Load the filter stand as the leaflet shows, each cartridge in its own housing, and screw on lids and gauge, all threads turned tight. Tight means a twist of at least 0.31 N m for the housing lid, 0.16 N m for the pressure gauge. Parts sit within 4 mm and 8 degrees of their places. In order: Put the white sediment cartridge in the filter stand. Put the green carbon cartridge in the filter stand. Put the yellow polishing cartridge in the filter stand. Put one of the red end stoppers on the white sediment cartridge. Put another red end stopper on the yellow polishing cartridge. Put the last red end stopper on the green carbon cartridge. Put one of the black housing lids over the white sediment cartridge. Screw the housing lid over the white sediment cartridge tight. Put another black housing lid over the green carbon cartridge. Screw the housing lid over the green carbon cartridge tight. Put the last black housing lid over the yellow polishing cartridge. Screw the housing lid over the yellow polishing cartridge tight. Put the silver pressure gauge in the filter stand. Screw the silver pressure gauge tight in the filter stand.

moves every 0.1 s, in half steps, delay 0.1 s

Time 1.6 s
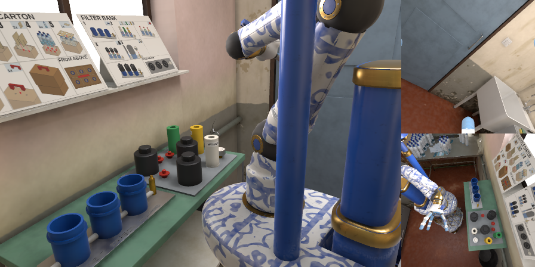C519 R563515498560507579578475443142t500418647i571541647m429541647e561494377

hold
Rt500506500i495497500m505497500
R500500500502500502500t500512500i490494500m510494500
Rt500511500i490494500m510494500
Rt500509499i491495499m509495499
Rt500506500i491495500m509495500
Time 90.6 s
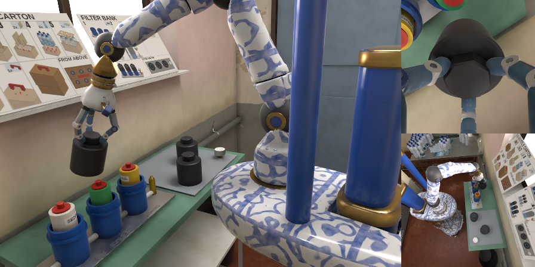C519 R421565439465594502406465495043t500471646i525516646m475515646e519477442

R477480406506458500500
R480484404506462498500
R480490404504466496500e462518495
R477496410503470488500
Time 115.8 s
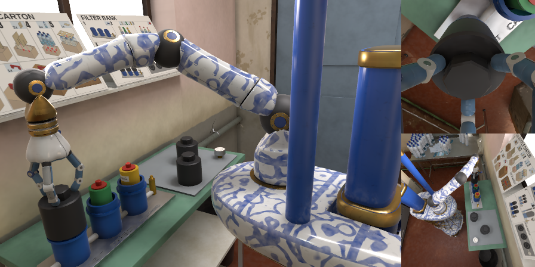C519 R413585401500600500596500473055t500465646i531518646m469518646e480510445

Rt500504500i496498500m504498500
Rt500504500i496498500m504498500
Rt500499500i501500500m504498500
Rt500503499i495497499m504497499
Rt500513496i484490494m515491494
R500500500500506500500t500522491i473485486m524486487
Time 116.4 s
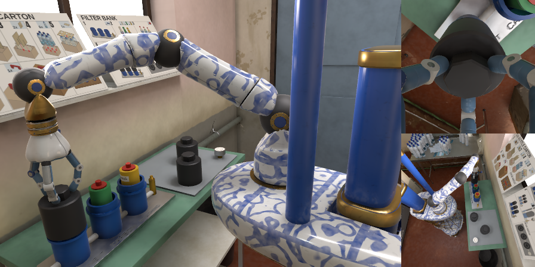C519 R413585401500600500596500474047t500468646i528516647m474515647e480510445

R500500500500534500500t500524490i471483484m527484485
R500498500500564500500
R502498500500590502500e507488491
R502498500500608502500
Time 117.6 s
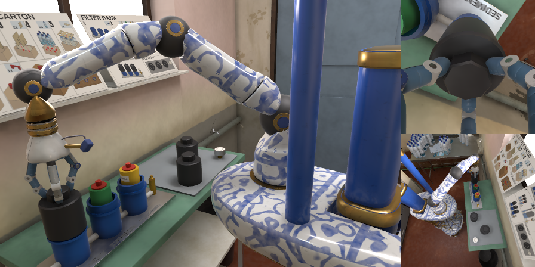C519 R412586401500600500440500420042t500471646i525515646m475515646e483502435

R504496498498616502500
R502496498498618502500
R502496498500618502500e508490481
R502496498500616502500
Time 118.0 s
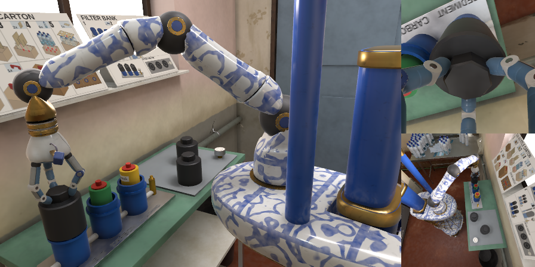C519 R412586401500600500400500494042t500471646i525515646m475515646e485500430

R502496498498616502500
R502496498498616502500
R502496498500616502500
R502496498500616502500
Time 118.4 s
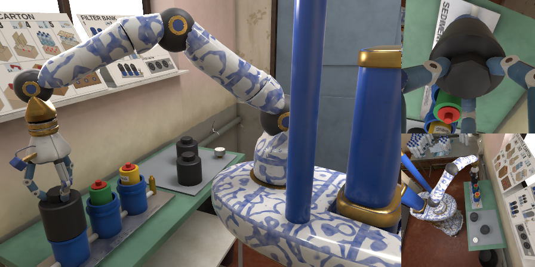C519 R412586401500600500431500573042t500471646i525515646m475515646e486499425

R502496498498616502500
R502496498498616502500
R502496498500616502500
R500494498500616502500
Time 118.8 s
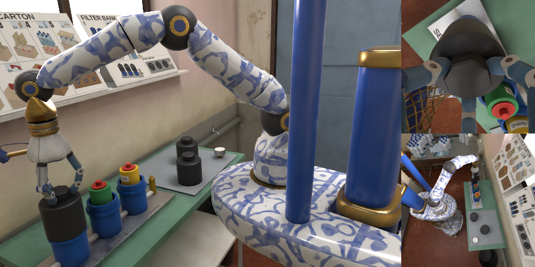C519 R413586401500600499511501599042t500471646i526515646m476515646e488498420

R500494498500616502500
R500494498500608500500
R500494500500568500500
R500494500500526502500
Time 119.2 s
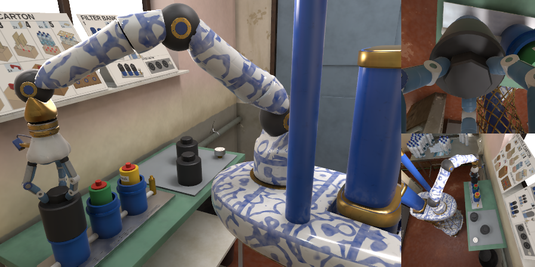C519 R413587401500600500582500558042t500471646i526515646m476515646e489498414

Ri473482484m525481485
hold
Rt500517493i479486489m519485489
Rt500506498i492495497m507495497
R500496500500502500500t500499500i501500500m500501500
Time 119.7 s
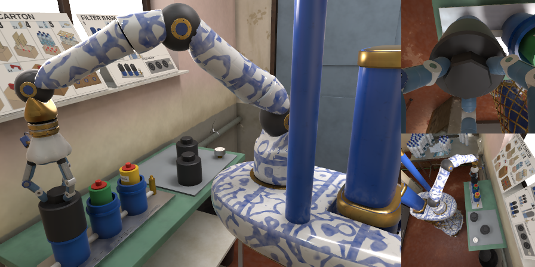C519 R413587401500600500588500548043t500470646i526515646m476515646e489498414

Rt500499500i501501500m499501500
R500498500500498500500t500498500i501501500m499500500
R502500500500498500500t500498500i501500500m498500500
R502502500500502500500t500495500i504502500m494502500
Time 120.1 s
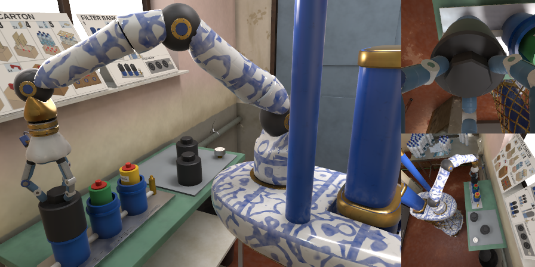C519 R413586401500600500587500548048t500468646i528517647m474517646e489498414

Rt500494500i506503500m493503500
R500502500500494500500
R500500500502470500500i502501500m497501500
R500500500502444500500
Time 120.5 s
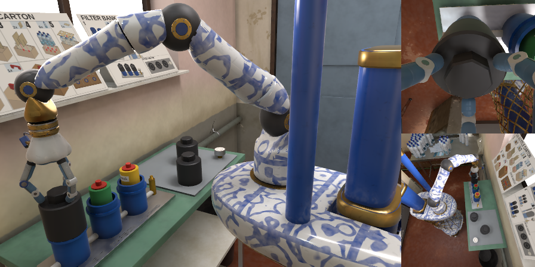C519 R413587401500600500586500551061t500462646i534520647m467520646e489498414

R500500500500416498500
R500500502500398498500
R500500502502390500500
R502500500502388500500e496500530
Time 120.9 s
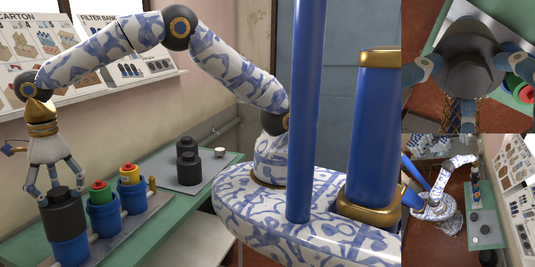C519 R413587401500600500537500593061t500461646i534520647m467519646e488498417

R502500500500388498500
R500500502500388498500
R498500500500388500500
R500500498500388500500
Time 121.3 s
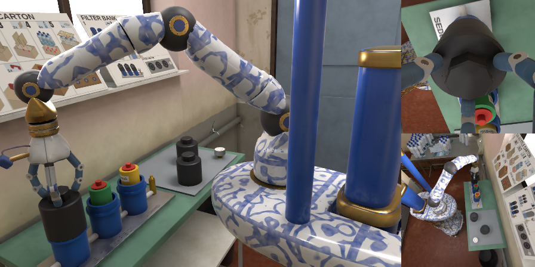C519 R413587401500600500455500589061t500461646i534520647m467519646e487498423

R500500500502388498500
R500500502502396498500
R500498500500436500500
R502498500500478500500
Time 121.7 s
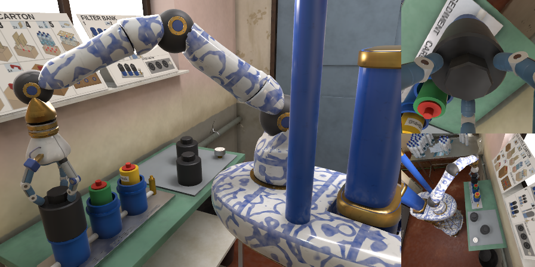C519 R413587401500600500405500532061t500461646i534520647m466519646e486500427

R502500500500496500500
R500500500
hold
hold
hold
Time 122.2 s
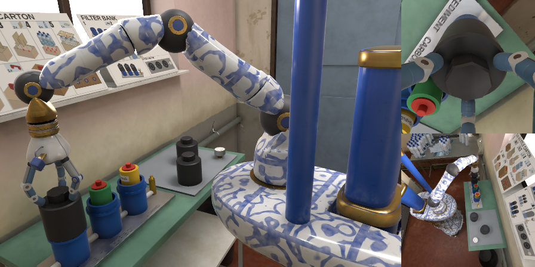C519 R413587401500600500404500528061t500461646i534520647m466519646e486500428

R500498500500502500500t500504500i495497500m504498500
R498498502
R498498502t500504500m504498500
R500498502t500504500i495497500m504498500
R500498502t500504500m504498500
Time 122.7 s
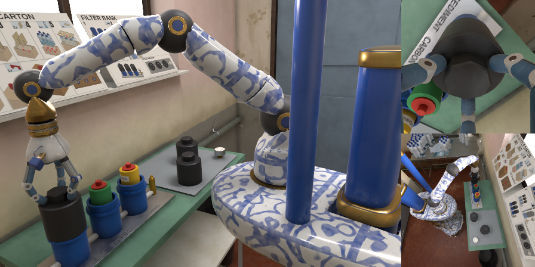C519 R412586401500600500404500529053t500465646i529517647m470518646e486500428

Rt500504500i495497500m504498500
Rt500499500i500500499m504497500
Rt500501500i498499499m500499500
Rt500510497i487492495m511493496
R500500500500506500500t500519493i476486489m521488490
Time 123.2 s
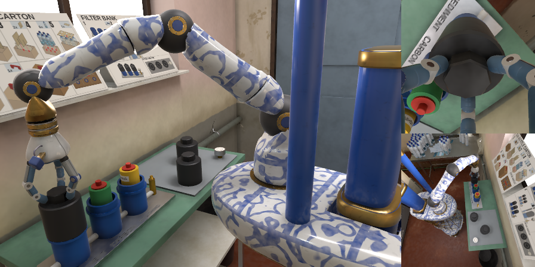C519 R412586401500600500404500529046t500468646i527516647m474515647e486500428

R500500500500534500500t500525490i469482483m528484484
R502498500500558500500t500524490
R502498500500556500500
R500498500500544502500m526483485
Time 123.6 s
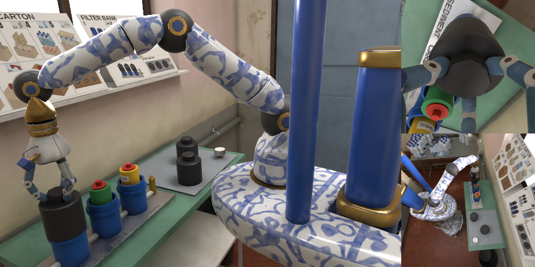C519 R412586401500600500416500554042t500470646i525515646m476515646e486500426

R500498500498550502500
R500498500498564500500
R500498500500572500500
R500498500500574502500
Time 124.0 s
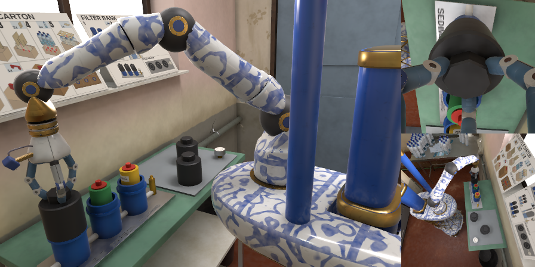C519 R412586401500600500446501584042t500470646i525514646m476515646e486499424

R500498500500574502500
R498498500500570500500i469485484m523480486
R496498498500556500500
R496496500500538502500i466488483m520478486
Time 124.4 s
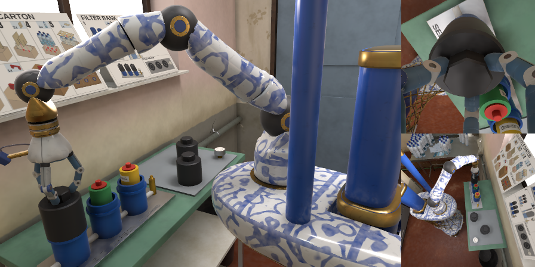C519 R413587401500600500493500600042t500470646i528511647m479518645e487498421

R498500500500496500500i465490483m518476486
Ri463492483m515474487
hold
R498500500500502500500
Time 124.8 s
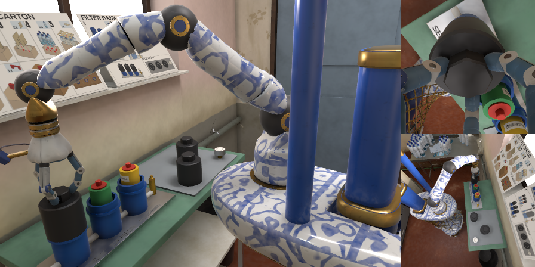C519 R413587401500600500494500600042t500470646i528511647m480518645e488498420

Ri464490482m517474486
Rt500519492i470489486m516479489
R498500500500504500500t500507498i488497497m506492497
R498500500500506500500t500499500i500500501m500501500
R498500500500504500500t500499500i501501500m499501500
Rt500499500i501501500m499500500
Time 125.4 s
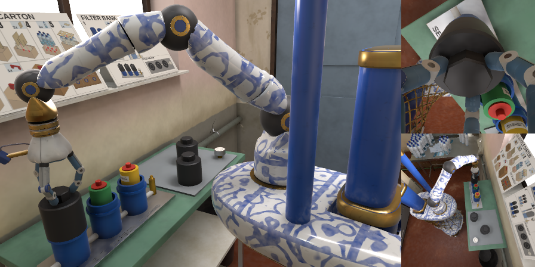C519 R413586401500600500495500600046t500468646i530512647m478520646e488498420

Rt500499500i502502500m498500500
Rt500496500i505504500m495501500
Rt500490500i506506499m488503500
R502498500t500492500i504506499m489501500
R502486500500498500500t500497500
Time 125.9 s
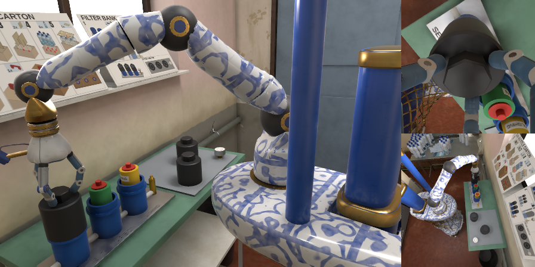C519 R413587401500600500495500600057t500462646i534516647m472521646e488498420

R502470500498498502500
R506466506493500509500i500501500m499499500
R511472515487500517500
R518480526482498523500i500501500
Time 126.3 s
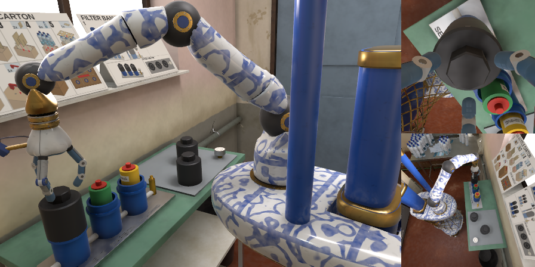C519 R413582402497600498495502600065t500459646i536519646m465521646e491495422

R523486534480498526500
R529490538480498528500
R535492543482498529500
R538496551484498531500
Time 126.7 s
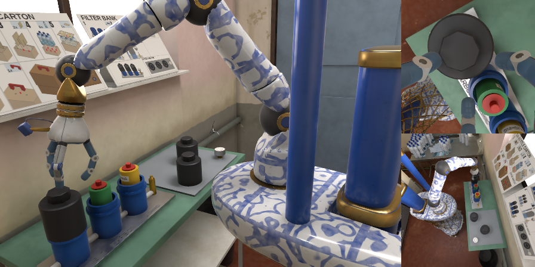C519 R417579408478596484492515599065t500459646i535520646m465521646e504484430

R544500558485498531500
R552504572492500527500
R560508583498500522500
R563512585507498513500
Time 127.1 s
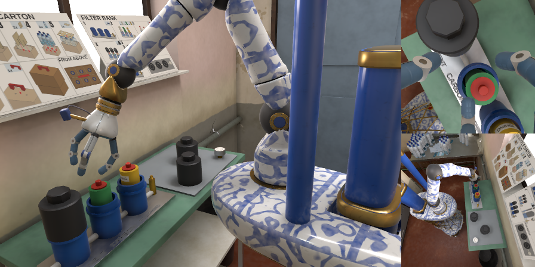C519 R426578420457587475487522597065t500459646i535520646m465521646e519477439

R563512587514498505500
R561512585516498499500
R563512587516498497500
R563514587516498497500
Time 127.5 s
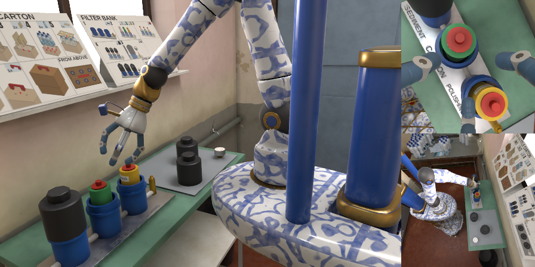C519 R439581439452586481485513598065t500459646i535520646m465521646e530473442

R563514587516498495500
R563512585519498491500
R561512585519498491500
R561512587517498491500
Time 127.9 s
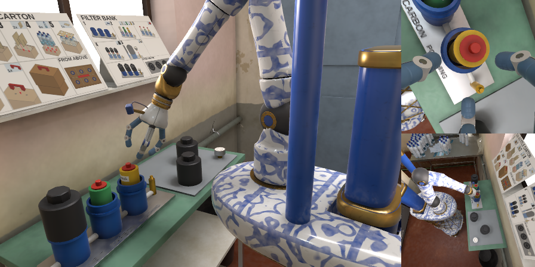C519 R451583455453588490484503599065t500459646i535520646m465520646e536472441

R563514589517498491500
R563514587517498487500
R559514585515498483500
R556516583510498475500
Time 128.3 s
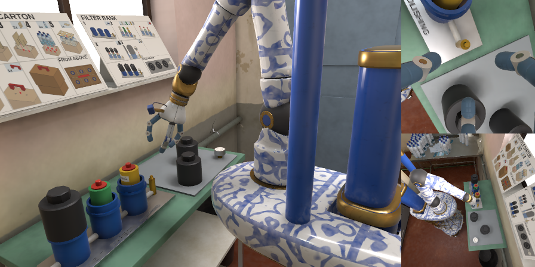C519 R466587476459591501482490598065t500459646i535520646m465520646e539472442

R550516578505498468500
R543516570501498464500
R537518559499500464500
R530518549497500466500
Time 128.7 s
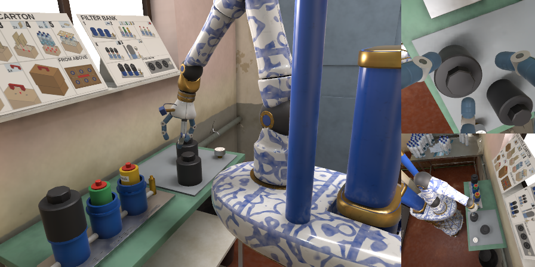C519 R477590492478597504478491597065t500459646i535520646m465520646e535474449

R523520538496500472500
R512524523498500480500
R505526512499500488500
R502516504498500494500
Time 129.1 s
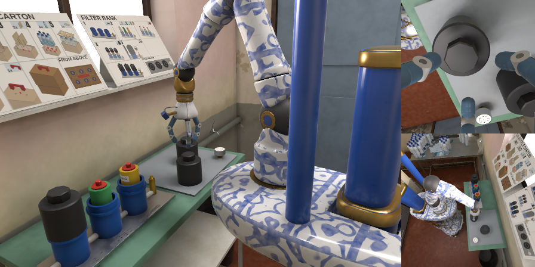C519 R483595500497600501476499597065t500459646i535520646m465520646e528478457

R500506502
R500500500
hold
R500500500
R502510496500492500500
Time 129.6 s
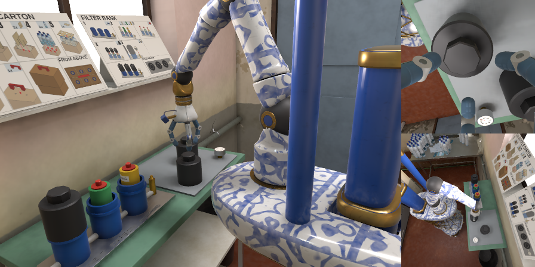C519 R483597500500600500476500597065t500459646i535520646m465520646e526479459

R505522490500484498500
R505528490500480498500
R502528494500478500500
R502528496500480500500
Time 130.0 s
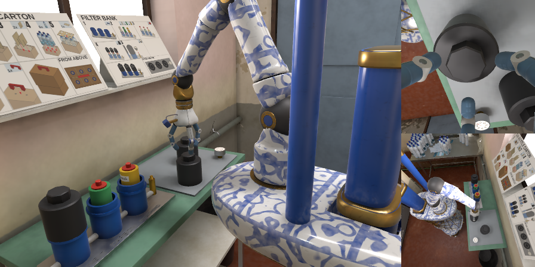C519 R484601499501600500467500594065t500459646i535520646m465520646e525480461

R502526498500486500500e496510520
R500522500500492500500
R500518502
R500510500
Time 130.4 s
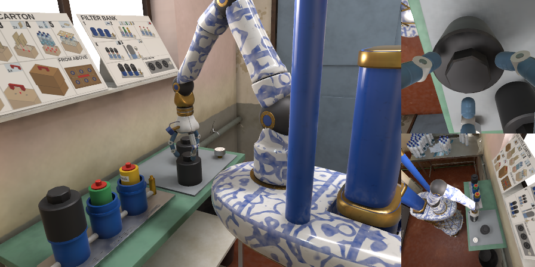C519 R484607498501600500457500590065t500459646i535520646m465520646e524482464

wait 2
R500500500
Rt500502500i498499500m501499500
Rt500505500i496498500m503498500
hold
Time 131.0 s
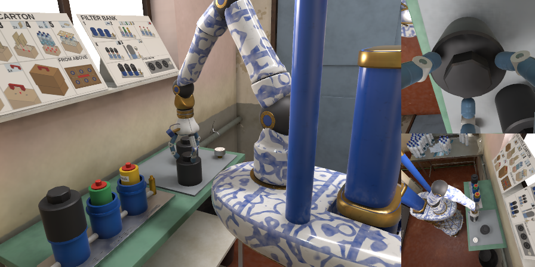C519 R484608498500600500457500590065t500460646i535520646m465520646e523482465

Rt500505500i496498500m504498500
Rt500505500i496498500
Rt500505500i496498500m503498500
Rt500505500i496498500m503498500
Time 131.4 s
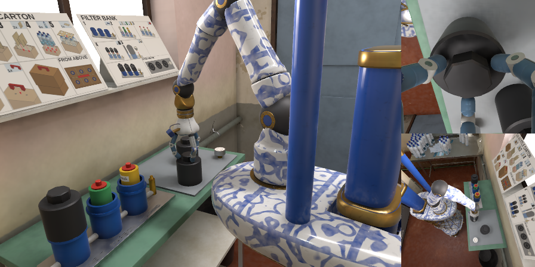C519 R484608498500600500457500590054t500466646i531518646m469518646e523482465

Rt500505500i496498500m503498500
Rt500499500i499499500m503498501
Ri501500500m503498501
Rm504498501
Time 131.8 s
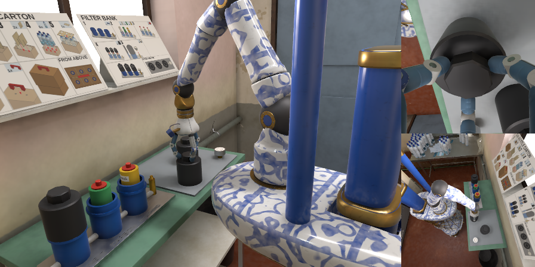C519 R484608498500600500457500590048t500469647i528517647m472516646e523482465

Rm505497500
Rt500508498i490494497m510495496
Rt500518494i479488491m520488490
R500498500t500525489i470483484m529483482
R500488500m528484484
R500472500i472483485m527484484
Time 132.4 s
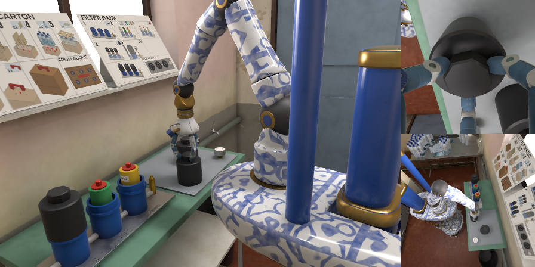C519 R484608498501600500457500590043t500470646i526516646m476514646e523482465

R500454498500496500500t500523490
R498440498500490500500m526483484
R495426492500482500500
R487414483500474500500
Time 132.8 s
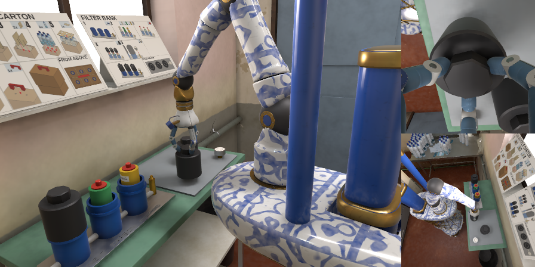C519 R484599498500600500453500588042t500470646i526516646m477514646e527479460

R474404468500464500500
R462402453500456500500
R449410438498450498500
R440424425498446498500
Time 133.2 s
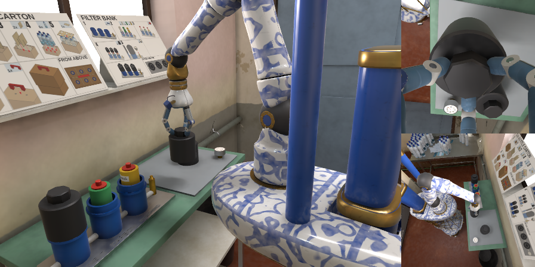C519 R479579492500600501433499574042t500470646i526516646m477514646e534474449

R432440416498442500500
R429450412500438500500
R427460408500438500500
R425470406498438500500
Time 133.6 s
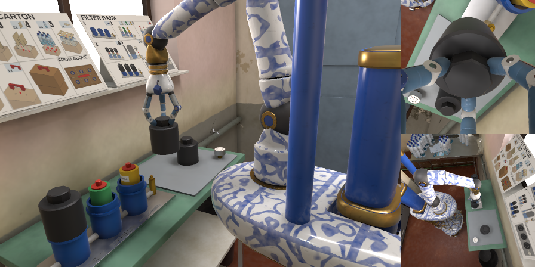C519 R465565474500600501408500539042t500470646i526516646m477514646e534473443

R423474406498438500500
R423474406498440500500
R423478404500442500500
R423484404500446500500
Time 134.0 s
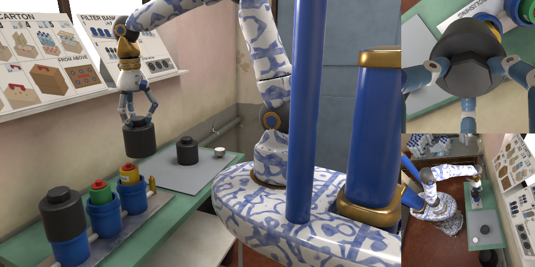C519 R451560457500600501400500499042t500470646i526516646m477514646e526475444

R423498404498452500500m526482485
R427512408498456502500
R442540425500464502500
R462566449500472502500
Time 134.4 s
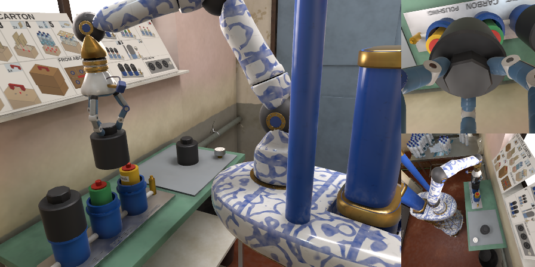C519 R433559434501600500410501457042t500470646i526516646m476514646e511481445

R480574476498484502500e463526513
R494570494
R502558502
R502542502
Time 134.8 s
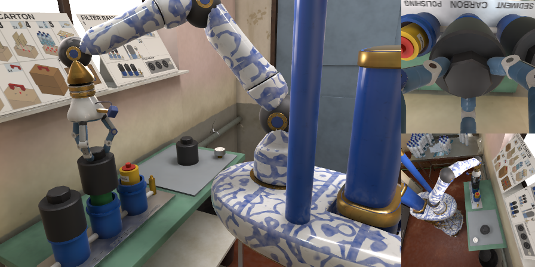C519 R427573427501600500416501446042t500470646i526516646m476514646e502487446

R500522502
hold
hold
R502498500
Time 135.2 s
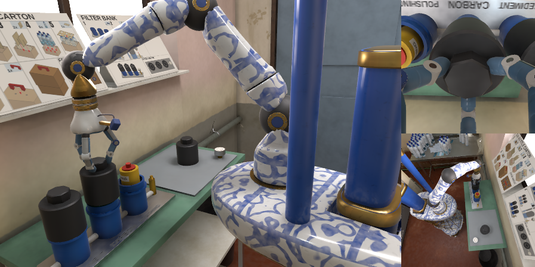C519 R427579427500600500416500446042t500470646i526516646m476514646e501488447

hold
R498502502500502500500
R494508504500504500500
R494512504500508500500
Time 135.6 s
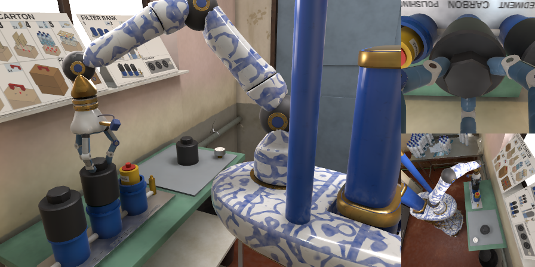C519 R427580427500600500415500447042t500470646i526516646m476514646e501488447

R498514502500510500500
R500512500500520500500
R500510500500530500500
R500508500500536502500
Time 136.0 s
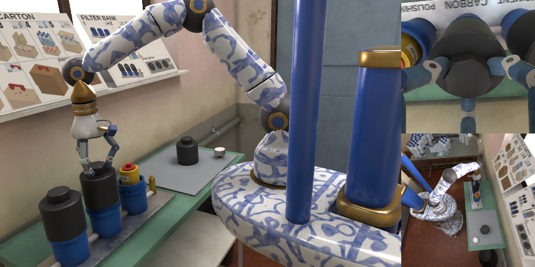C519 R427583427501600500410500457042t500470646i526516646m476514646e499489447

R502506500500538502500
R502508500500538500500
R502508500500538500500i473482485m525482485
R502506498500548500500
